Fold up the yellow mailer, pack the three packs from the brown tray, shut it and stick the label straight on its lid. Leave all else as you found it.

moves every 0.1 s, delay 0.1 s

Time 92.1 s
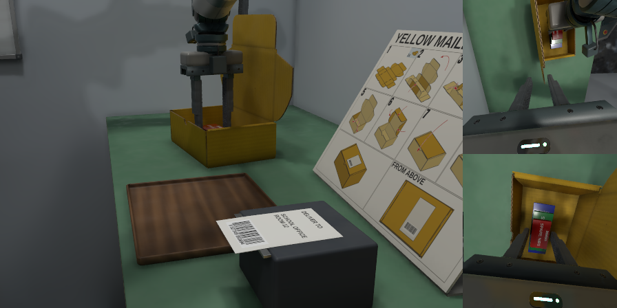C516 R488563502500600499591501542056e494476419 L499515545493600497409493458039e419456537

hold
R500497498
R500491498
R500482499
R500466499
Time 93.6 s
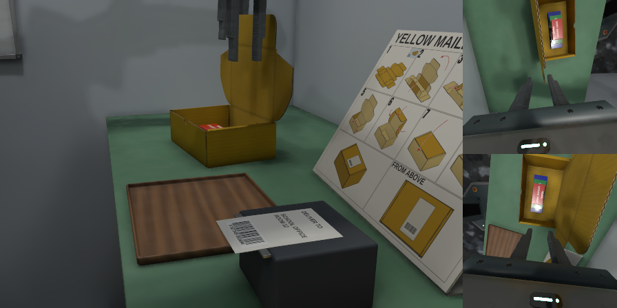C516 R508520479497600499591503542040e515454396 L499515545493600497409492458039e419456538

R547485500e500484505
R537494508e495492514
R525498508500500499500e495496514
R512498505
R504499501
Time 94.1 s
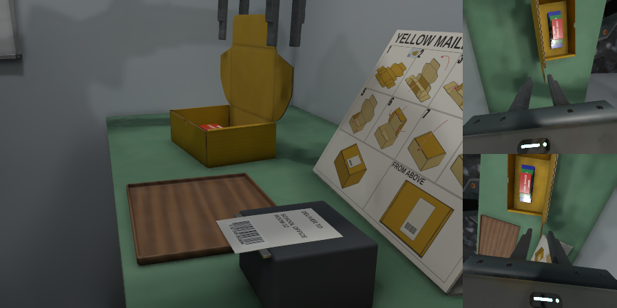C516 R525515480496600498591505542040e516448395 L499515545493600497409492458039e419456538

hold
hold
hold
R499514499 L496499498500500499500
R499527499500500499500 L493499496501500497500
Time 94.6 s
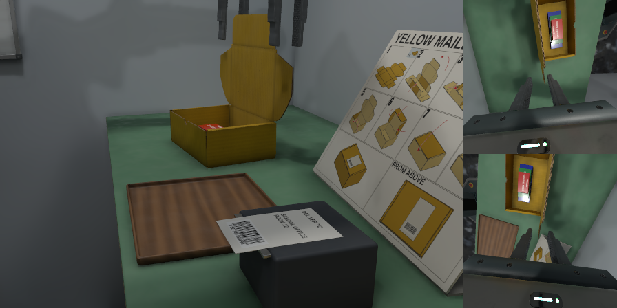C516 R526515480496600498591504542040e516448396 L499515545493600497409492458039e419456538

R498533498 L490499496501499496500
R498528499 L490501495501499496500
R498521498 L492512497
R498515499501499500487 L496525497
R499508498 L498532498
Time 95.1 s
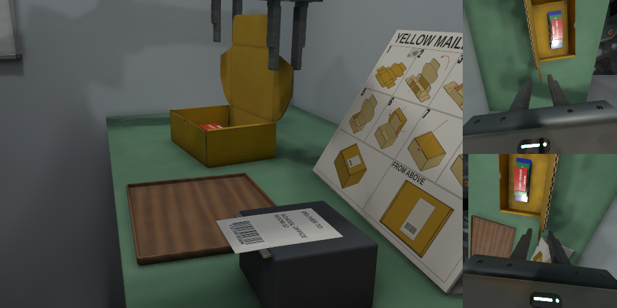C516 R525527480497600498591503542040e515454396 L496517544498600499410497458039e412459541

R500503498500500500471 L499529498
L499521498
R499499499500501499495 L498514498500500500488
R498499498500505499500 L498507499
R496500498500510500500 L499503499500500500467
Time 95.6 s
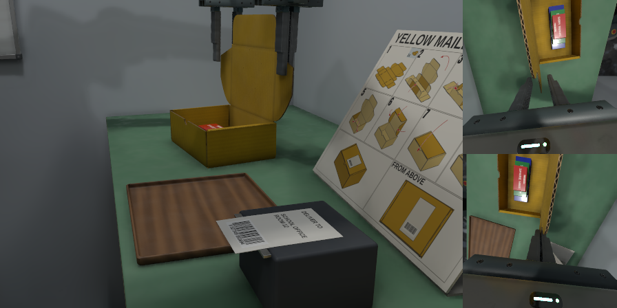C516 R525528480497600498591503542002e515456396 L495528543497600498410497458039e412465540

R494500497500519500500 L499500499
R491500497499527500500e499502501 L499499498501500500461
R489500497499535500500e499503500 L498499498501496500500
R487499498499540500500e499503501 L496500497501490500500
R486499500499544500500 L494500496501481500500
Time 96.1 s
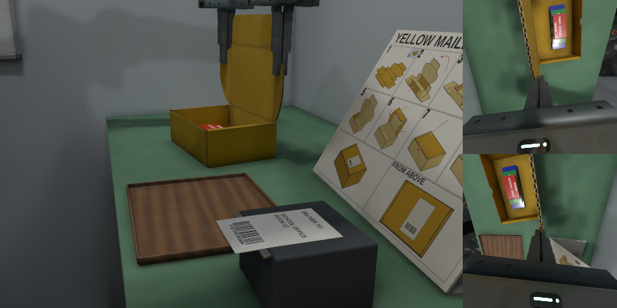C516 R522528479498600499600503508002e515456395 L495528543498600498411497455002e411466540

R486499502499547500500 L493500494501473500500e498503501
R486499504499548500500 L492499492501465501500
R486499506499547500500 L491499490501459501500
R488500507499546500500 L491499489501455501500
R489500508499544500500 L492499487501453501500
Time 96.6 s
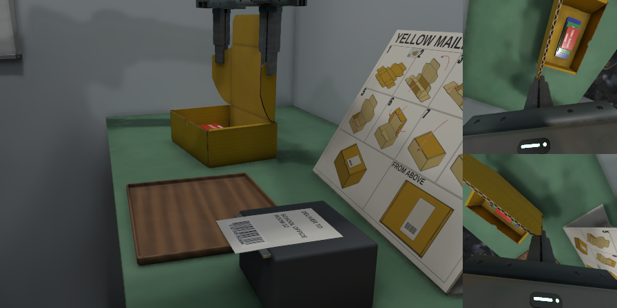C516 R517528480498600499581501442002e514459395 L492528541498600499440498420002e408468541

R491500508499541500500e494503513 L494499486501453501500
R492500508499536500500e494503512 L496499485501453502500
R493500505500528499500 L498499485501454502500
R493501502501520497500 L500499486501455502500
R491503499504511492500 L501499487501459502500
